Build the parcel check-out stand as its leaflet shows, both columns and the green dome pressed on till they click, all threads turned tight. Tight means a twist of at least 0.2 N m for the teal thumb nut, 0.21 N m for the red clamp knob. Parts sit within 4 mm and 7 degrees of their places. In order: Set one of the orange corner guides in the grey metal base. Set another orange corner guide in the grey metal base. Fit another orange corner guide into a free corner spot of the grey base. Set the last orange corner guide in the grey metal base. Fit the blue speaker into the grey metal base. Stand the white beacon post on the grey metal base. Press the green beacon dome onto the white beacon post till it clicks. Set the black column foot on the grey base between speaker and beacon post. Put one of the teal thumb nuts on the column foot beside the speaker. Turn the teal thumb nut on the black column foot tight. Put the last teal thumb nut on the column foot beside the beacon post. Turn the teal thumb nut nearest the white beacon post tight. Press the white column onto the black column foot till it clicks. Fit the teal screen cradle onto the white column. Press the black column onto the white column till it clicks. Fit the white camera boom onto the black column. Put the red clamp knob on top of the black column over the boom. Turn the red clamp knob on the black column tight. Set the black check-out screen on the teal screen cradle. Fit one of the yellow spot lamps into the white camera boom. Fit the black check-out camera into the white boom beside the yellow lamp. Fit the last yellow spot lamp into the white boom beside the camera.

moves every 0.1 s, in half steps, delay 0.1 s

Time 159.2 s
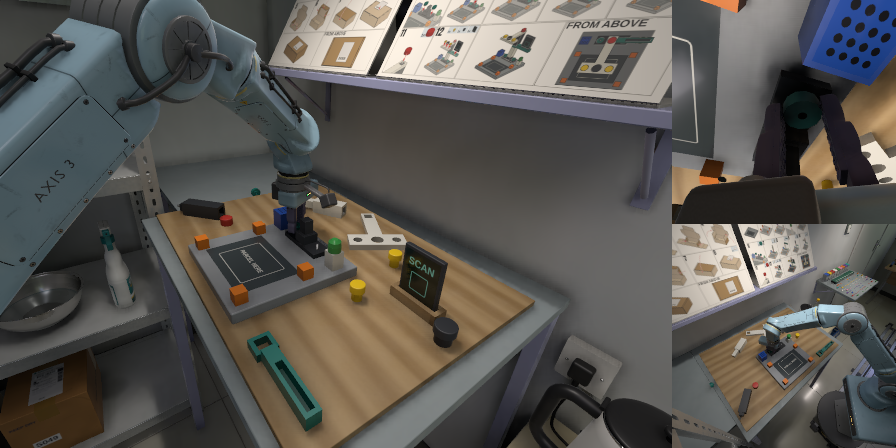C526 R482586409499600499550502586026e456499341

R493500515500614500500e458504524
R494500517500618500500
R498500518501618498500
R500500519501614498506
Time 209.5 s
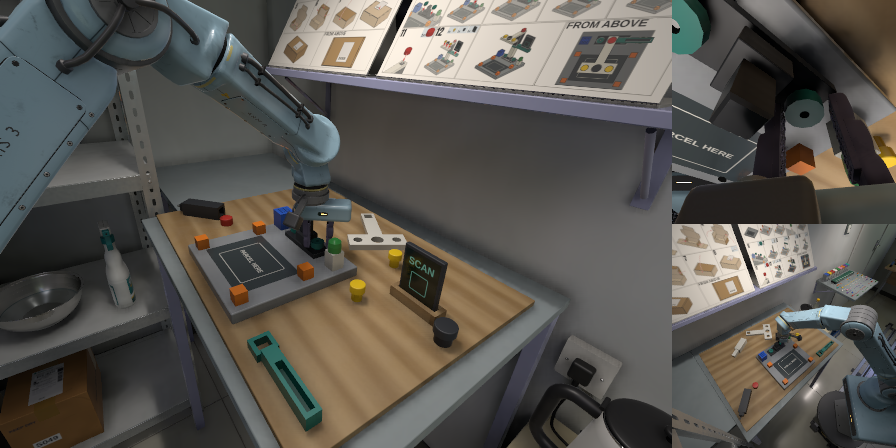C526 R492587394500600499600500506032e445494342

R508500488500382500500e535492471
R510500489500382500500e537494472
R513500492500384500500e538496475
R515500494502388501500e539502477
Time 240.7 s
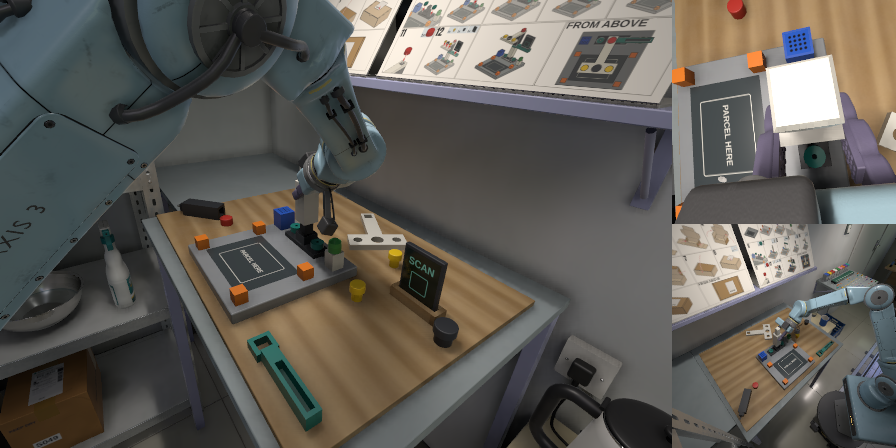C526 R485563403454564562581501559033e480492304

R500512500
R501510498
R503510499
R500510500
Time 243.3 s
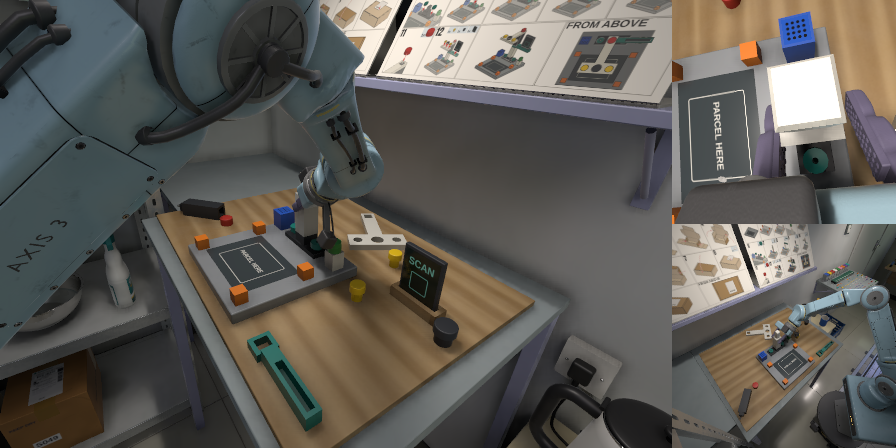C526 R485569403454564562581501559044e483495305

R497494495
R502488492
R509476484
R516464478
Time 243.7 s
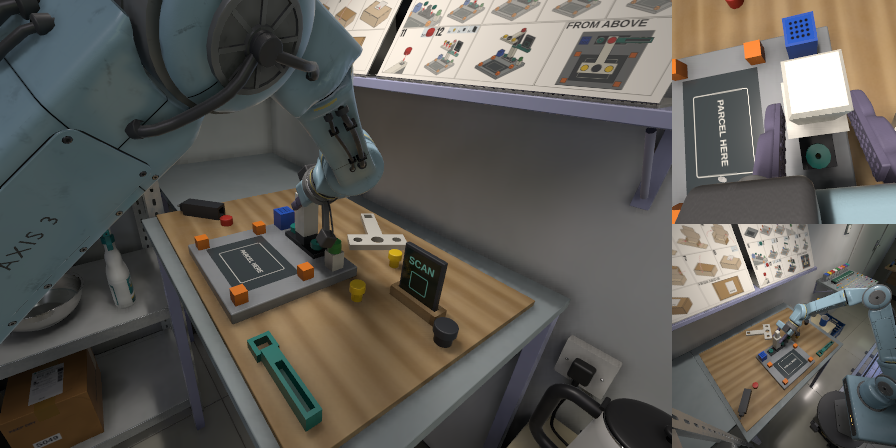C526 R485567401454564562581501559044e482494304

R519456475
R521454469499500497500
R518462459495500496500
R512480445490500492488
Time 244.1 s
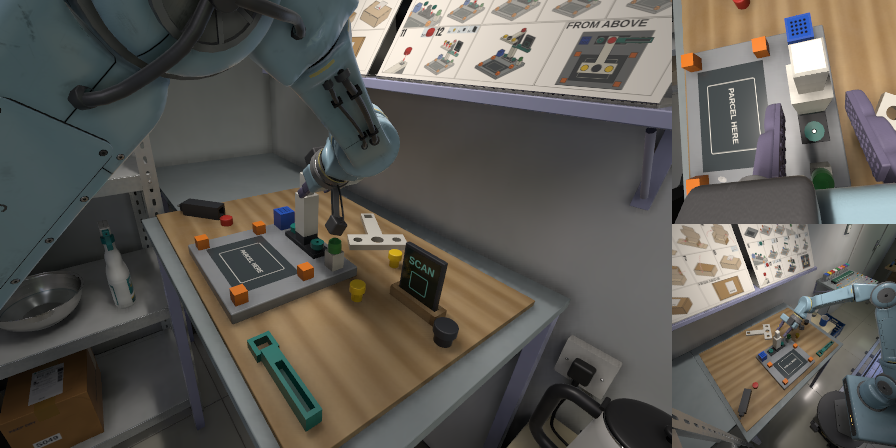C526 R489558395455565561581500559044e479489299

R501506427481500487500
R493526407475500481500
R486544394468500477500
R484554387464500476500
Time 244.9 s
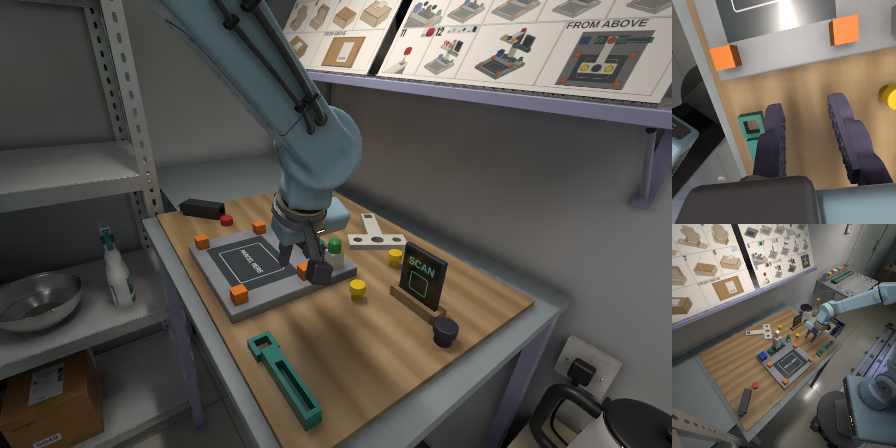C526 R485571356477593530581501558032e456473290

R484548394466500474500
R486542407470500477500
R490530434478500484500
R493520462487500489500
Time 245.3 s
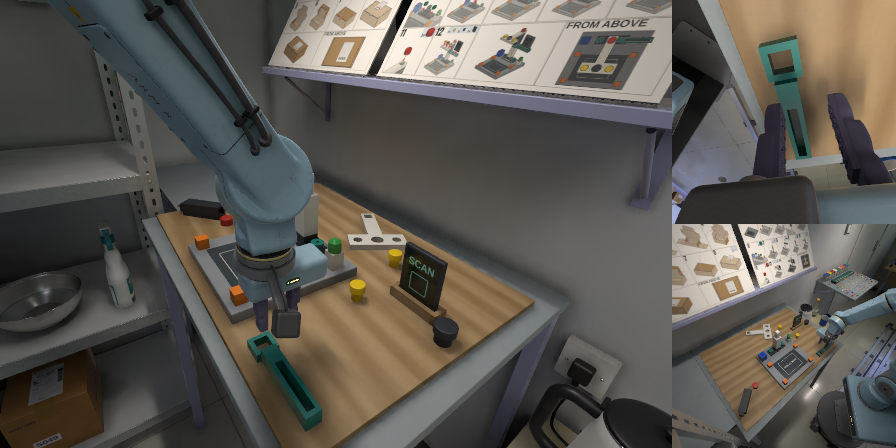C526 R481582331496600504582501558032e446469290

R497510482
hold
R500500500498498499500
hold
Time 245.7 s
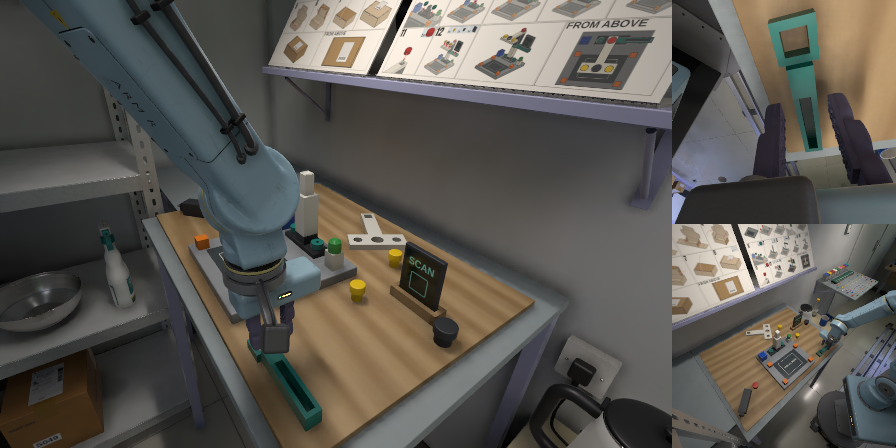C526 R480584327499600500582500558032e445468291

R500500500
R502504501
R501522503
R503542503
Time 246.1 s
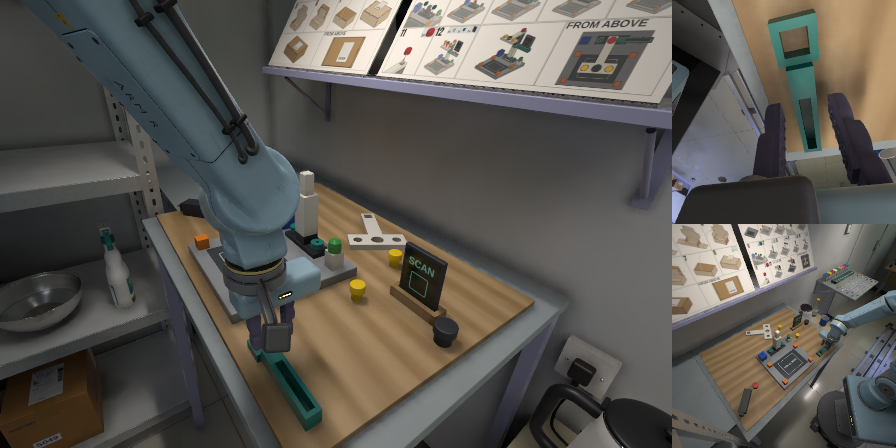C526 R481584327500600499581501558032e445469291

R503548503
R501540503
R501528503
R503516503
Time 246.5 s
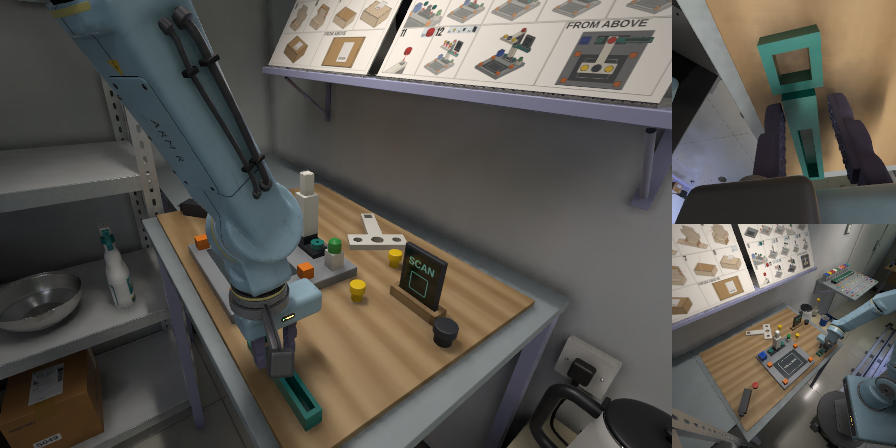C526 R481594328499600499581501558032e452472296

R501508503
R500502500
hold
R500498500500500500469
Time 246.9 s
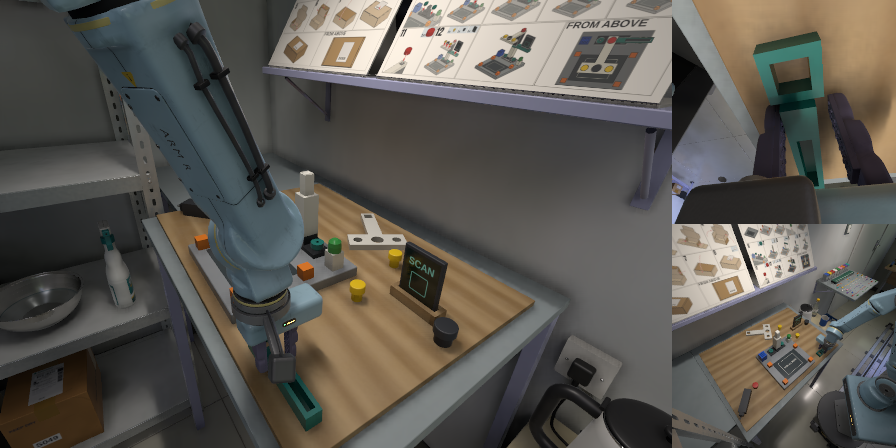C526 R481595328500600499581501558032e454473298

hold
R502500501
hold
hold
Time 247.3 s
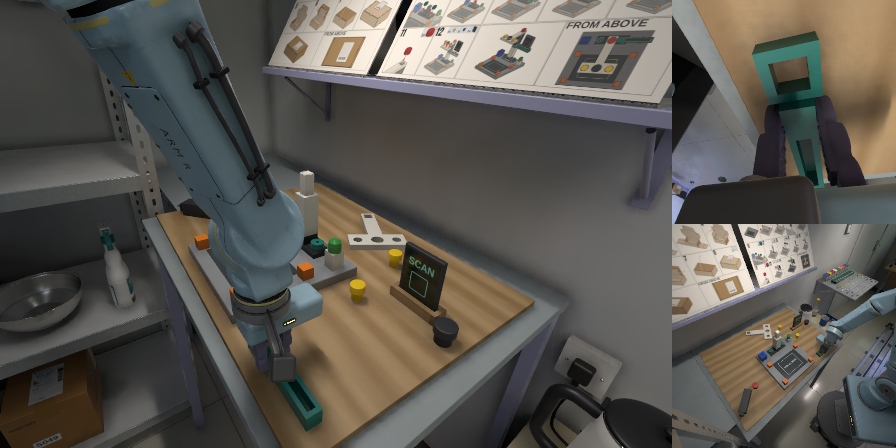C526 R481595328499600499581501558022e454473297

hold
hold
hold
R500494500
R501484503
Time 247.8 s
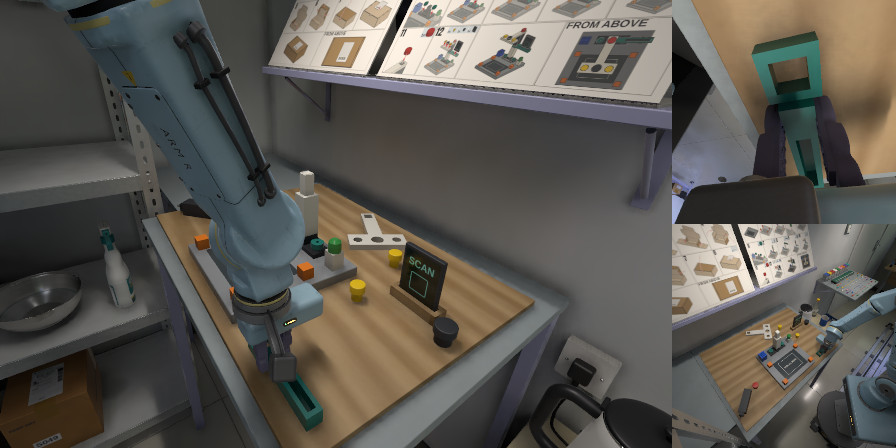C526 R481595328499600499581501558021e454473297

R503464516
R505448531
R507430551
R509420570
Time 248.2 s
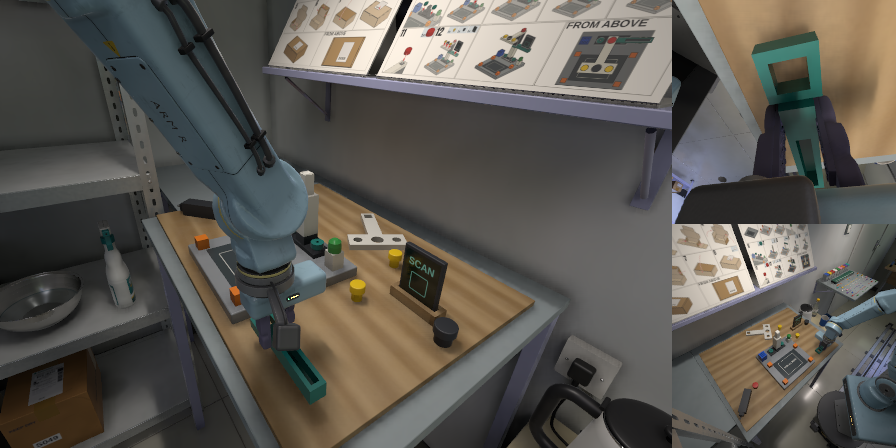C526 R482586333500600499581501558021e450471295

R514416585
R518418588
R521416591
R524418592
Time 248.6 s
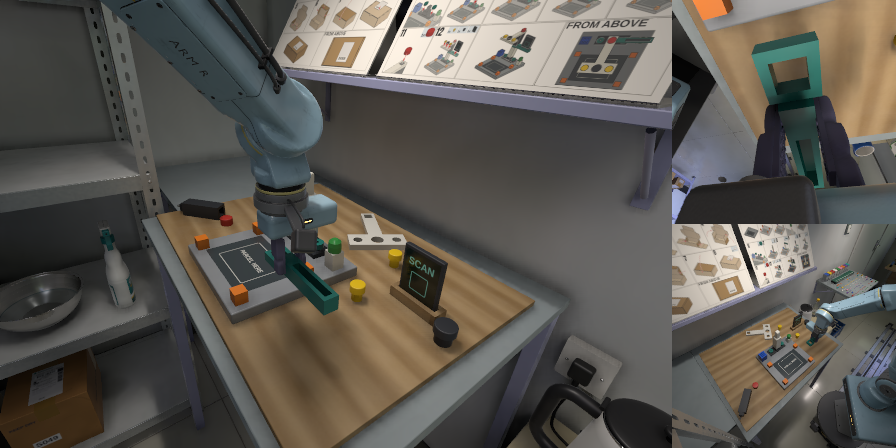C526 R485570348500600499581501558021e446470297

R528422593
R528426595
R522438600
R515456602
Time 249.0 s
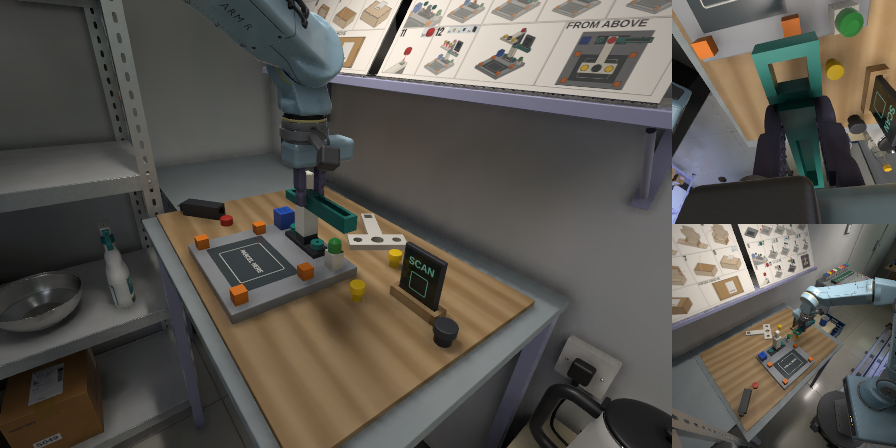C526 R492551371499600499581501558021e449473305

R504474602
R497490592
R495498566
R498500539
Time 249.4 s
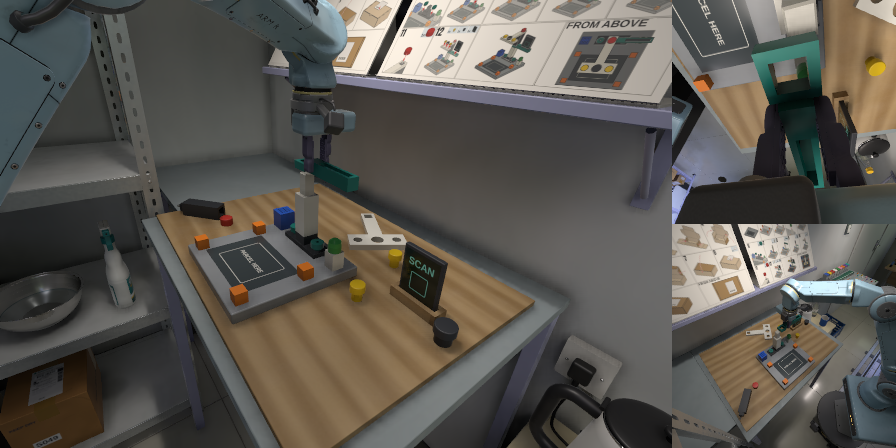C526 R492546392499600499581501558021e455482319

R498500518
hold
hold
hold
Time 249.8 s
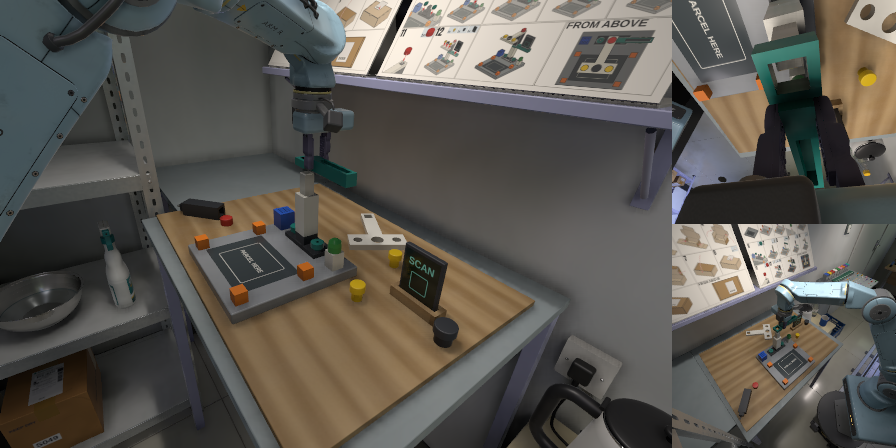C526 R492547396500600499581501558021e456485324

R500502500
R500506500
R500510500
R500512500
R500512500
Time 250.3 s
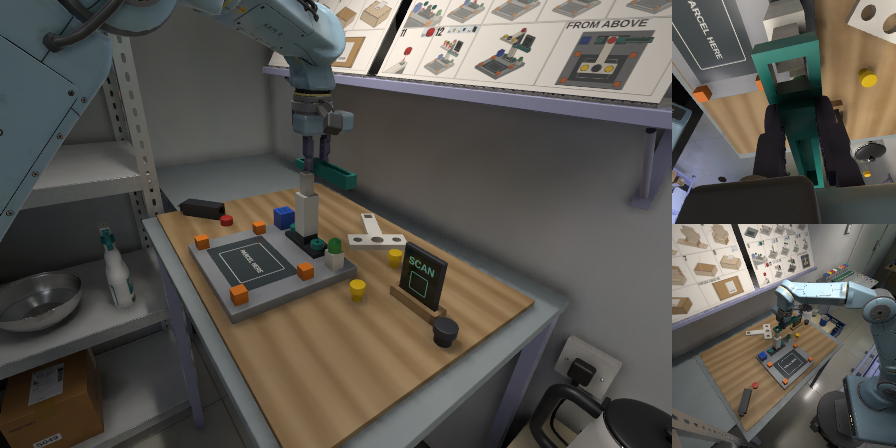C526 R492548396500600499581501558021e456485324

R498510499
R498510499
R500510500
R502512501
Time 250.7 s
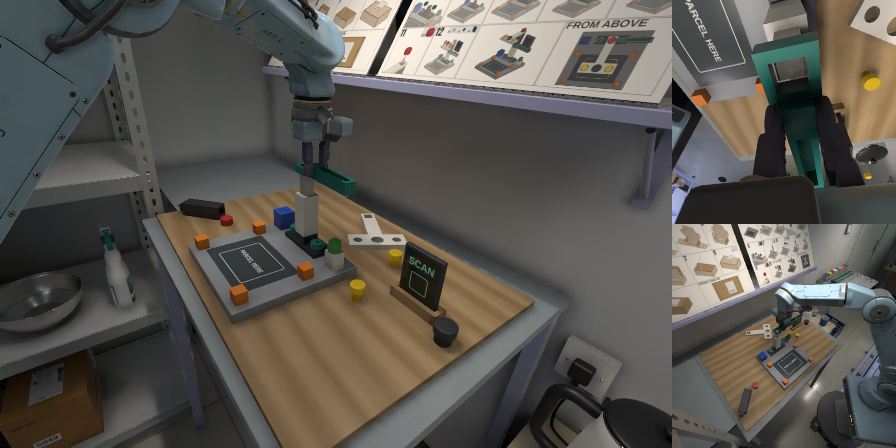C526 R492550396499600499581501558021e456485324

R500512500
R500512500
R500510500
R500512500
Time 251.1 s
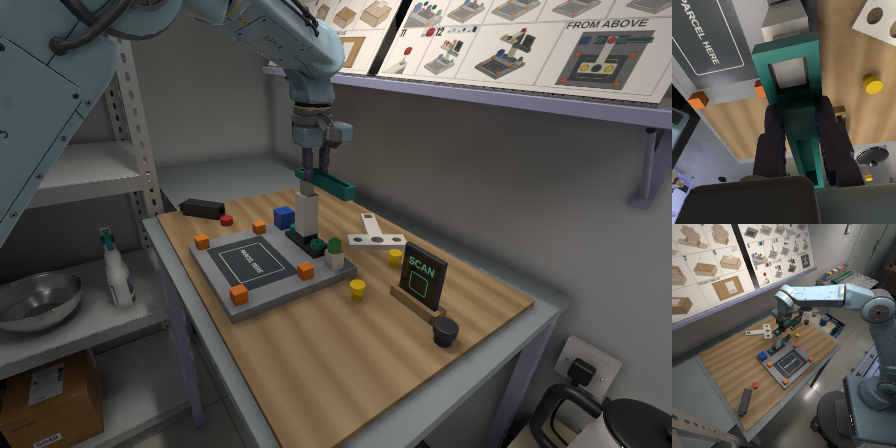C526 R492553396500600499581501558021e457486324

R500510500
R500510500
R500512500
R500512500
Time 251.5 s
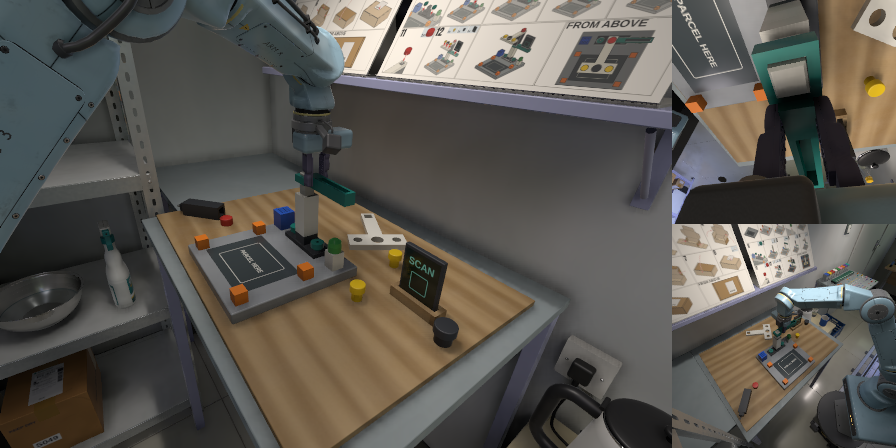C526 R492555396500600499581501558021e457486324

R500512500
R500512500
R500510500
R500510500
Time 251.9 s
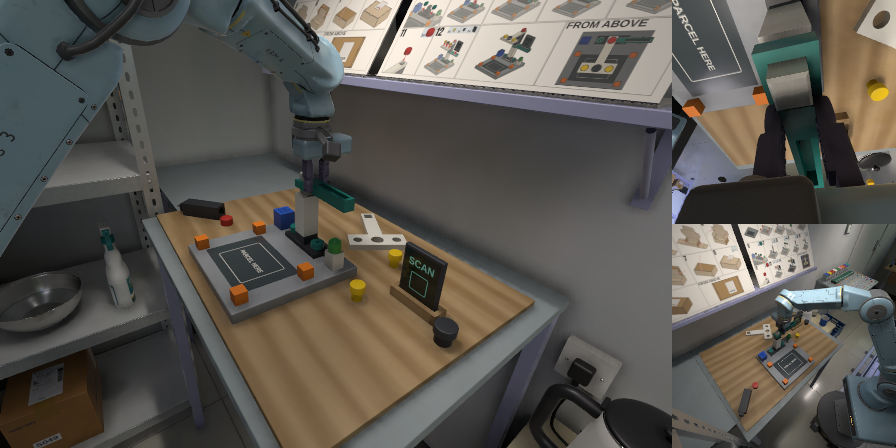C526 R492558396500600499581501558021e458487325

R500512500
R500512500
R500510500
R500508500
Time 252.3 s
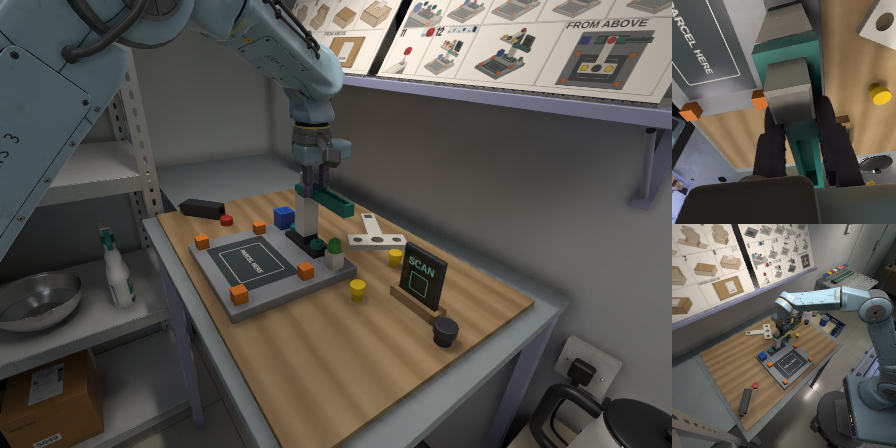C526 R492560396500600499581501558021e458487325

hold
R500504500498498499500
hold
hold
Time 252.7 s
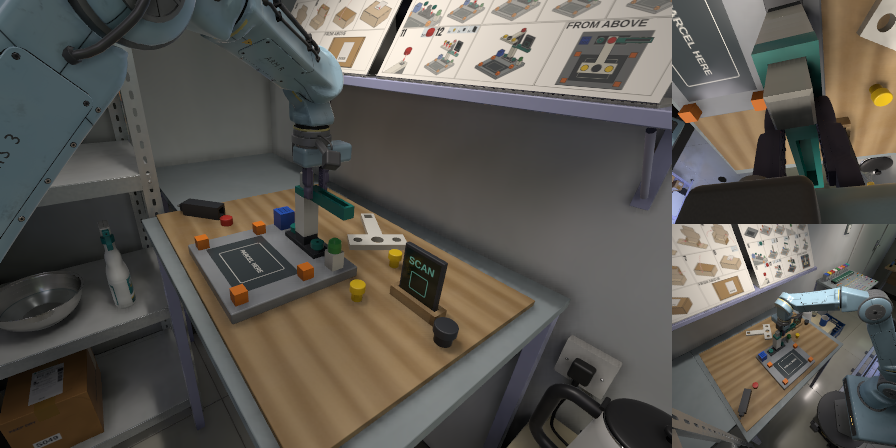C526 R492561396500600499581501559021e458487325

R500500500500500500500
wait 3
R500500500500500500510
hold
hold
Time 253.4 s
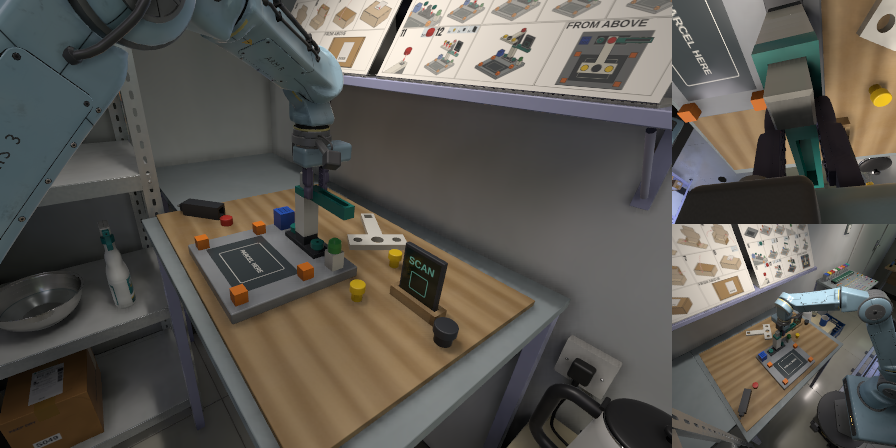C526 R492561396500600499581501559023e458487325

hold
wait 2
R497500497
R494500494
R495494496
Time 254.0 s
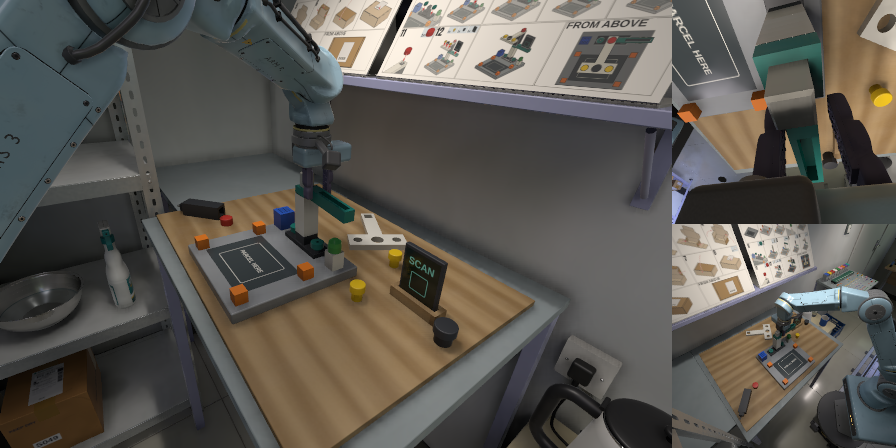C526 R492561396500600499581501559031e458487325

R498488499
R500474500
R500462500
R499452502
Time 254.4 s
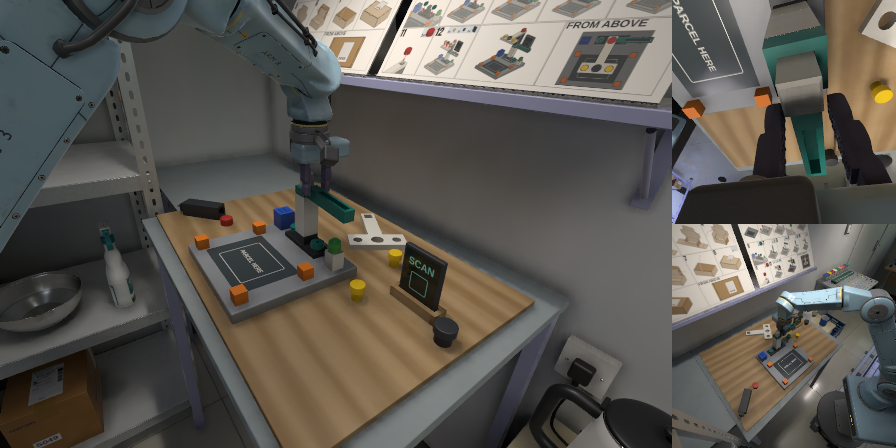C526 R491559395500600499581501559031e457486324

R495448503500498500512
R482454511499496497500
R465470524497490495500
R443492540498484493500
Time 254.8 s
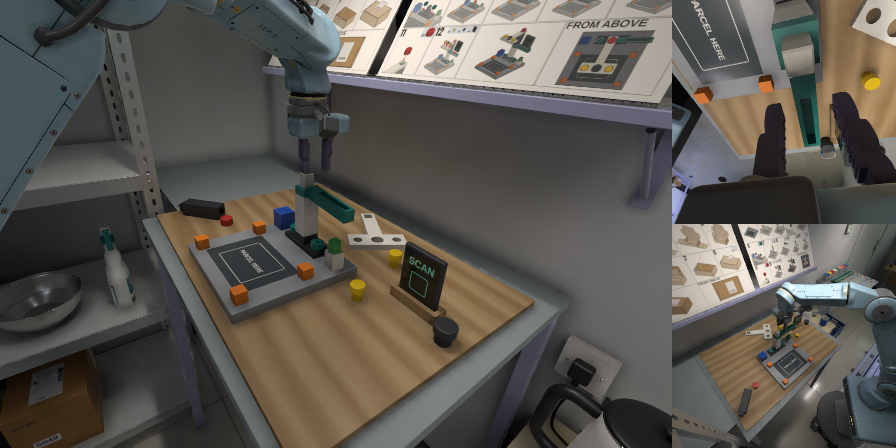C526 R490548396500600499580500560040e455484323

R427508548497480491500
R415522554496476488500
R412532557496474488500
R412538557495474490500
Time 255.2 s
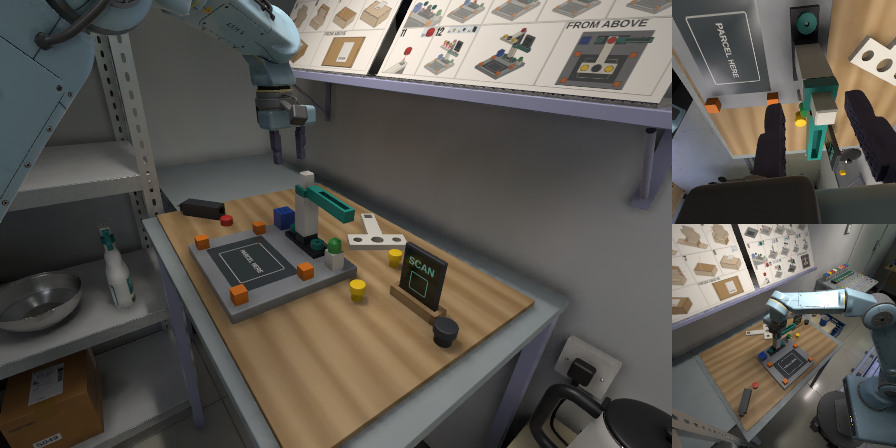C526 R475548406508600497570497571043e448485330

R411544559495474490500
R412548557494474487500
R414548556494474487500
R417552555493476489500
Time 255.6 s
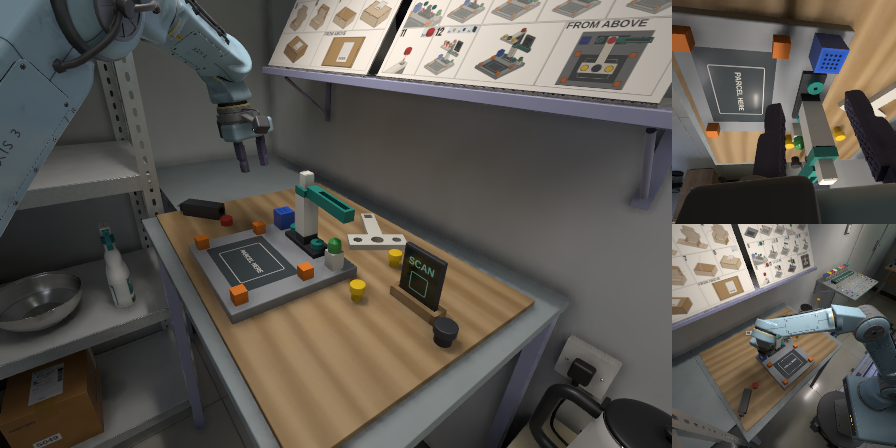C526 R456558419517598495554495584043e439491341

R417556555493476489500
R419562554491474489500
R425562549490476491500
R433558543490478491500
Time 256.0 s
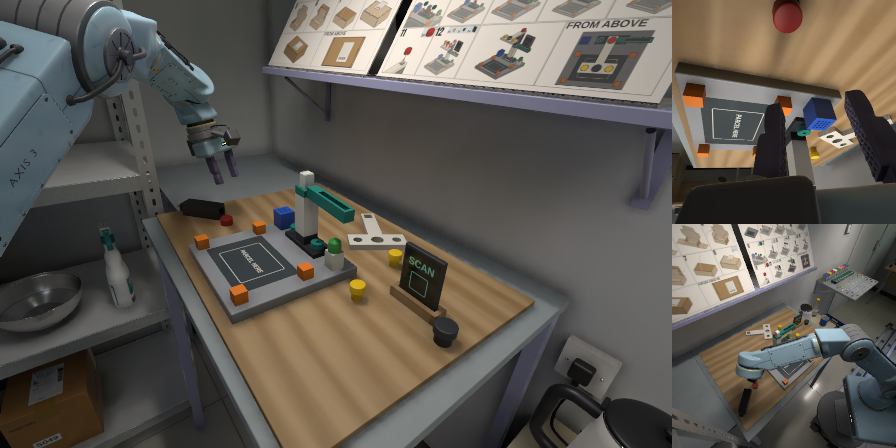C526 R438570431526596493537497593043e428502354

R441548538492482491500
R460534527496488494500
R478522516499492497500
R492508506
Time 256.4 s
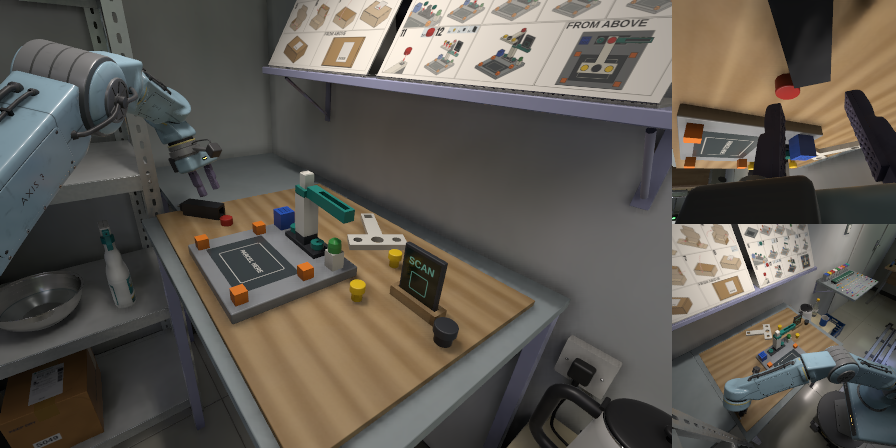C526 R425580439533594491524501597043e418515364

R495502503500498500500
hold
hold
R506526500
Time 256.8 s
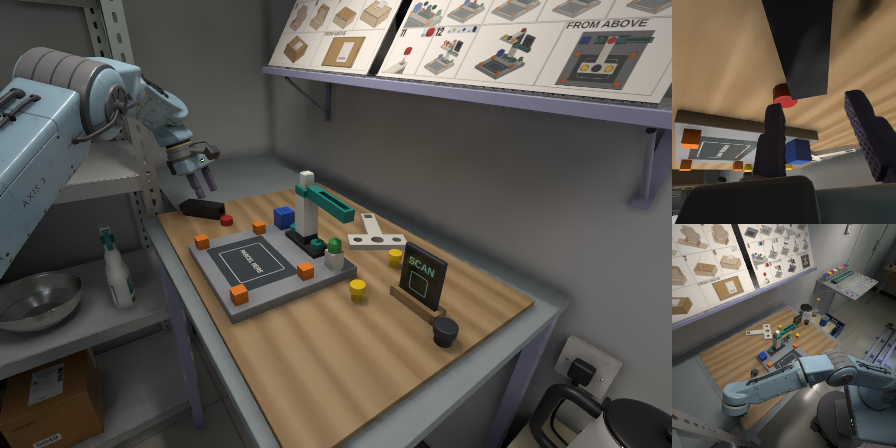C526 R424581440533594492522501598043e417516365

R510552501
R510560501
R509548499e516518509
R508532501
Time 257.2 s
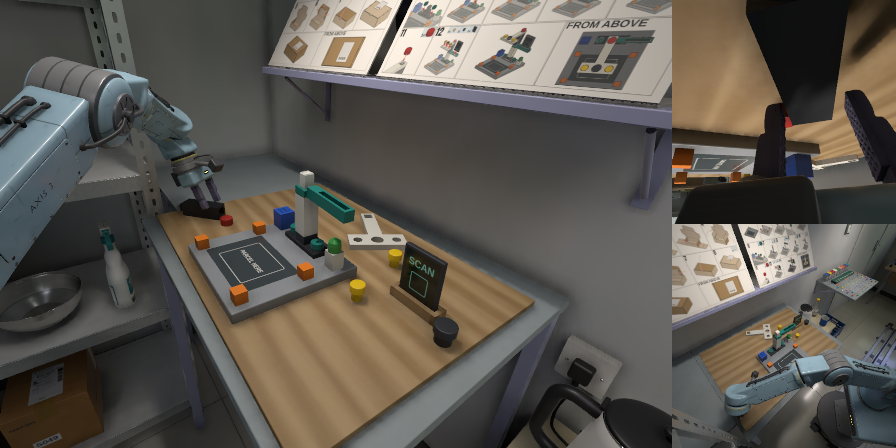C526 R426590440533594492522501598043e419519366

R508520502
R499508502
hold
hold
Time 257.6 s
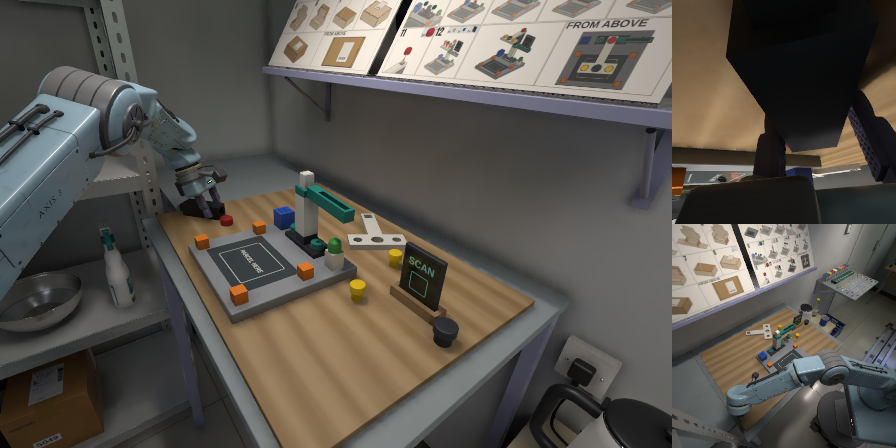C526 R427595440533594492522501597043e420521367

R500500500500500500460
R500500500500500500460
R500500500500500500460
R500500500500500500466
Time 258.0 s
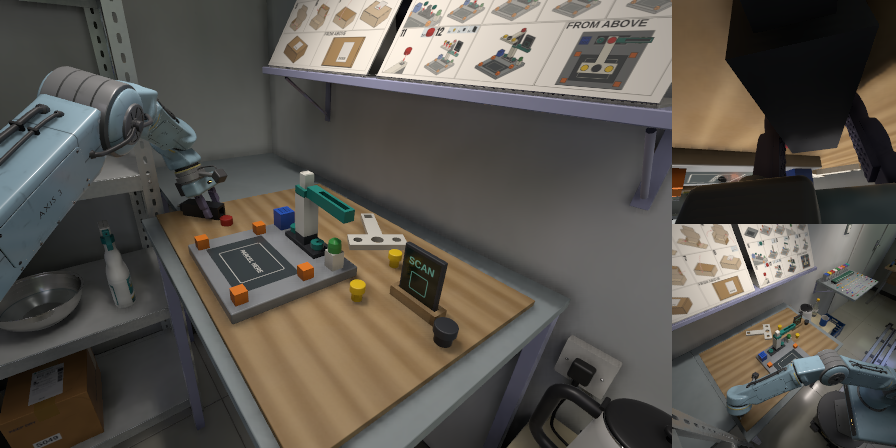C526 R427595440533594492522501597035e420521367

hold
hold
hold
hold
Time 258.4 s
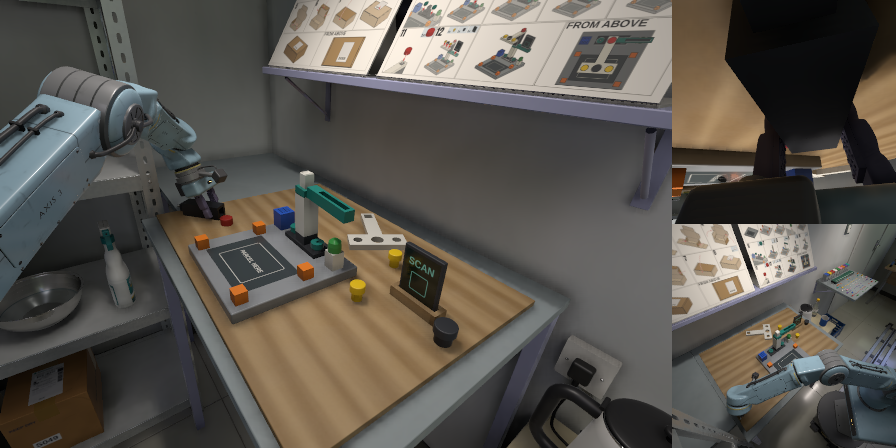C526 R427595440533594492522501597034e420521367

R500492500
R503484499502502501500
R508468494507504504500
R519454487513506511500
R536440480525510519500
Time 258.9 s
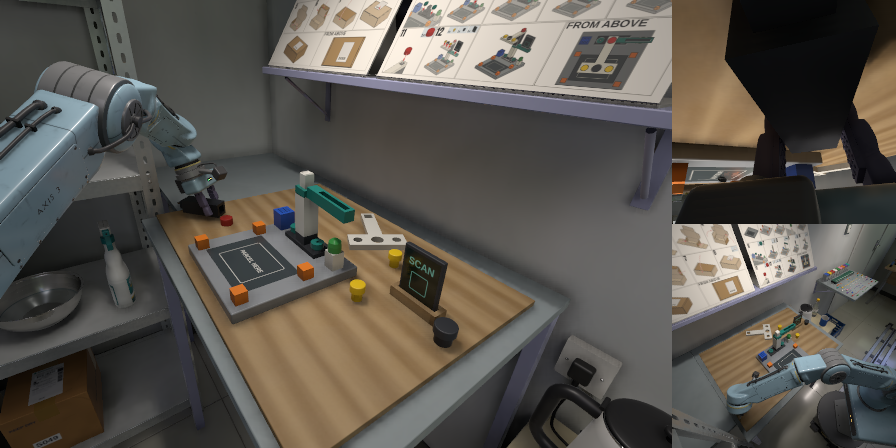C526 R427592439532594493524499597034e421518366

R547434473534514524500
R553430467539516530500
R555430466539518534500
R559432462538518538500
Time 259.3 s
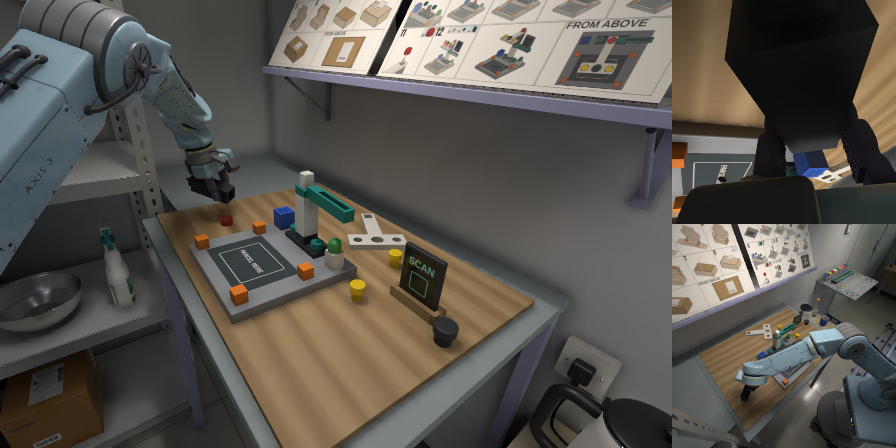C526 R435580435520598510532484593034e436500351

R557434462536516539500
R556436457533516540500e570454401
R555438455531516542500e557460403
R554438452530514543500e554468406
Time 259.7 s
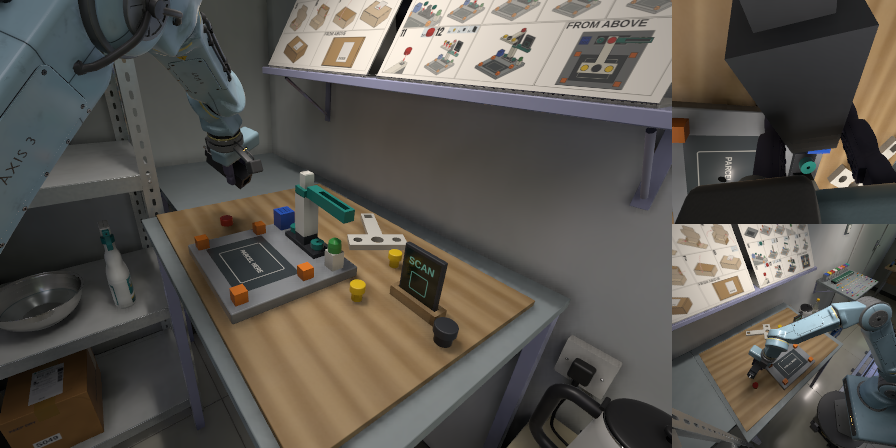C526 R447566427496593535550471582034e452487330

R554438450529514545500e556478407
R557442449527512547500e561492411
R559444450526510549500e563502416
R567452455526508550500e578522422
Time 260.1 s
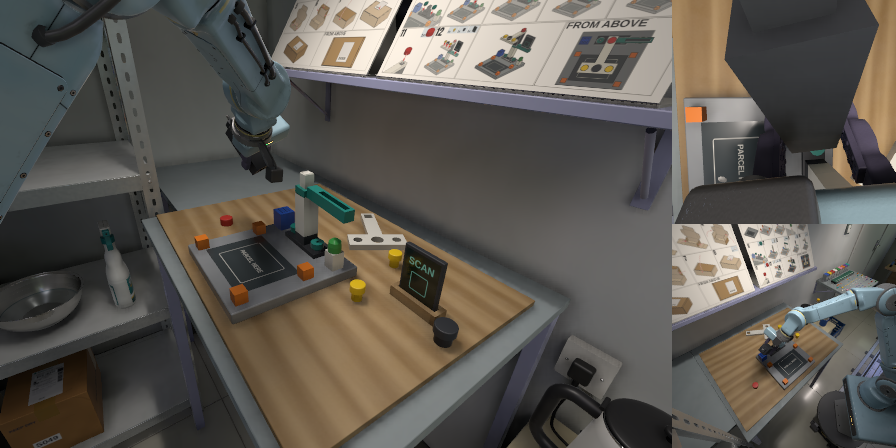C526 R458553416474578556568473568034e463482310

R578462462525508552500e595546428
R581474470524506550500e600562440
R576484474521502545500
R558492483514500534500
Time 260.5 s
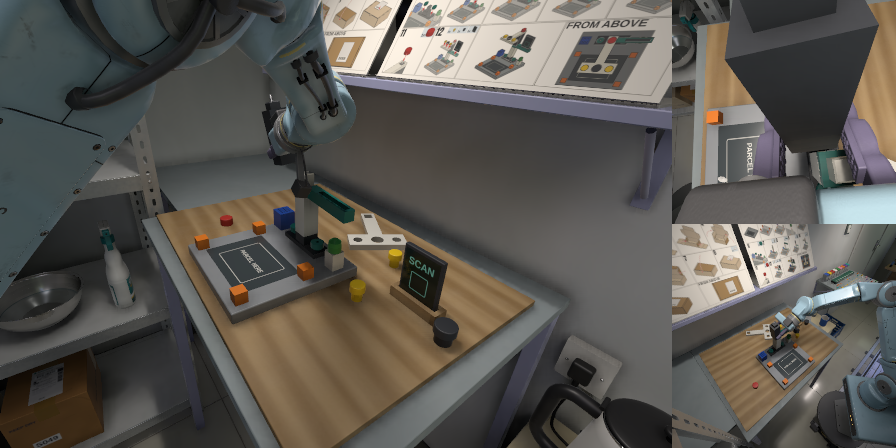C526 R475543406452550573580491559034e481490295

R539496490510500522500
R518496495505500510500
hold
hold
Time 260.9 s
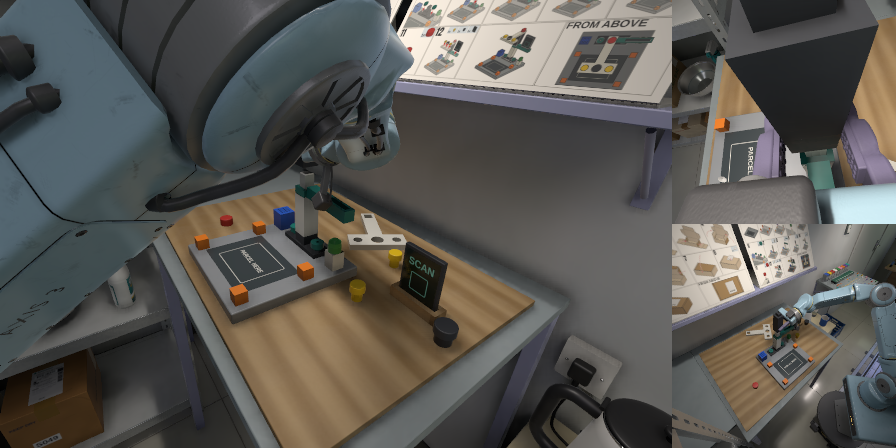C526 R485542403445534576581501558034e491499290

hold
hold
R500504500
R498508499
R498510499
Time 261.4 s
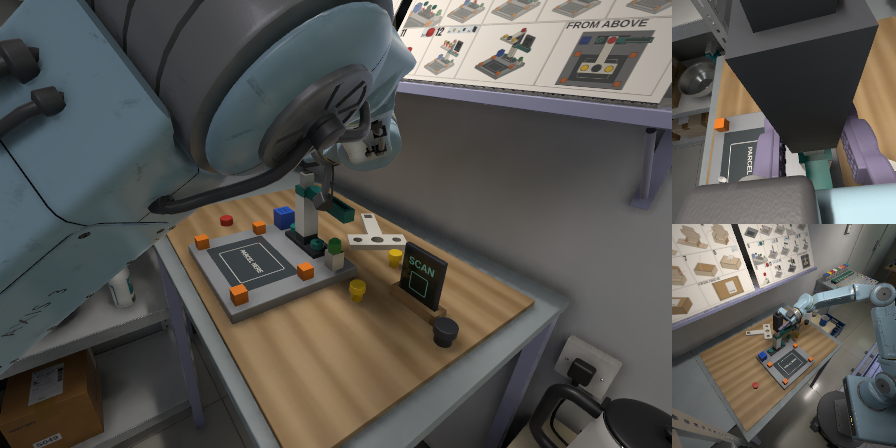C526 R485542403445534576581501558034e491499290

R501510498
R501512498500498500500
R501512498
R500510500
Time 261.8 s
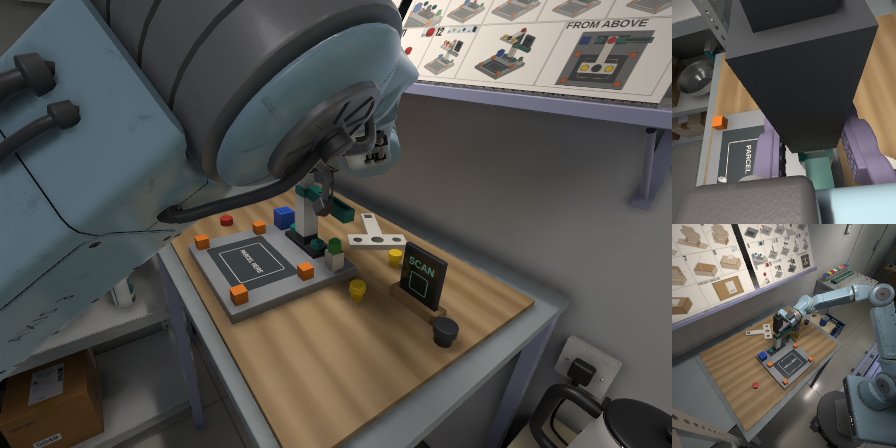C526 R485545403445534576581501559034e492500290

R500510500
R500510500
R500512500
R500510500
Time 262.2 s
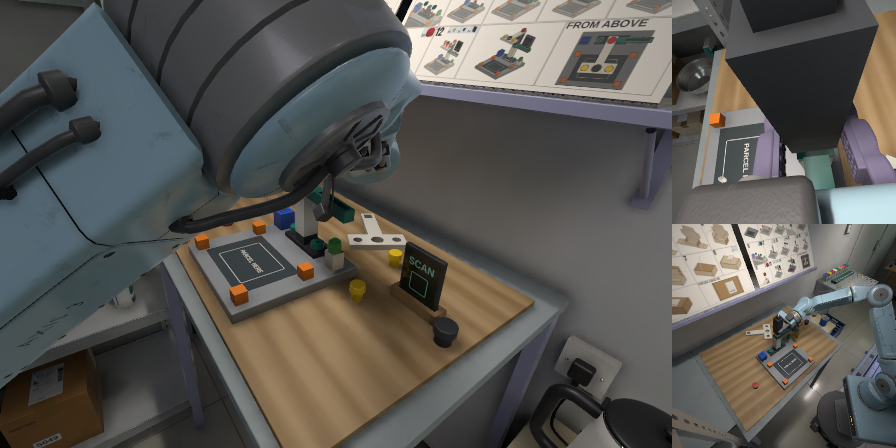C526 R485547403444534576581501559034e493502290

R500510500
R498510499
R500512500
R500510500
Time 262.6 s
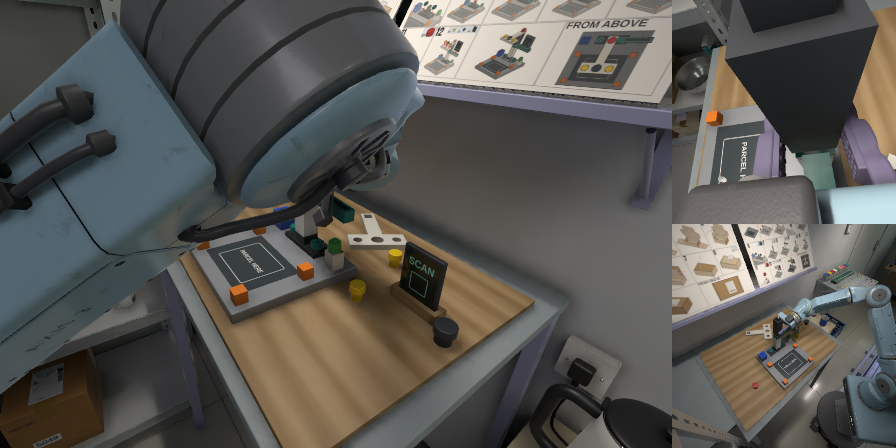C526 R484550403444534576581501559034e495503291

R501510498
R501510498
R500512500
R500512500
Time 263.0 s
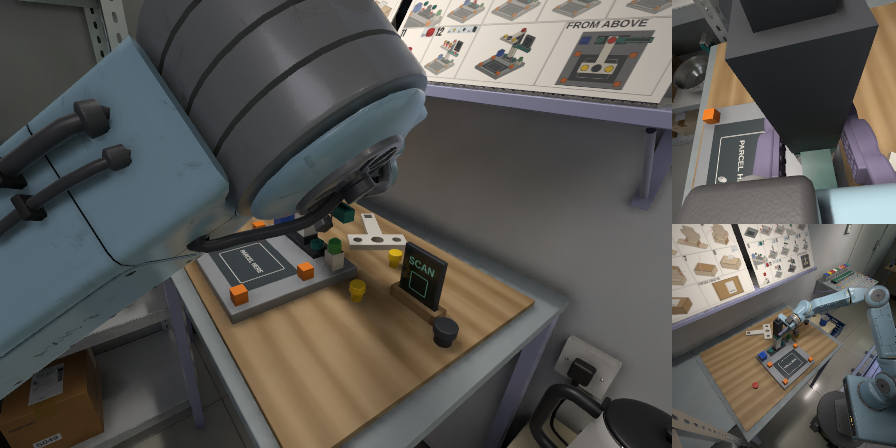C526 R485552403444534576581501559034e496504291

R500510500498500499500
R501516498496500501500
R501520498
R501522498495500503500
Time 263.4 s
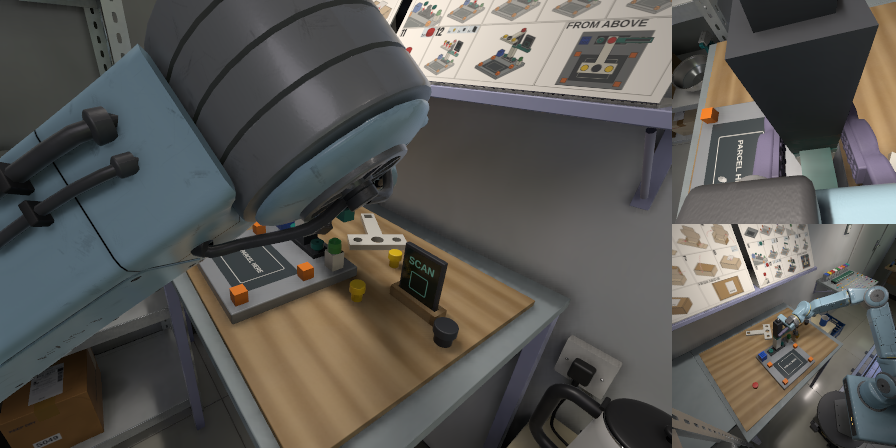C526 R484553403444534576581500559034e496505291

hold
hold
hold
R500510500497500501500
R500502500500500500500
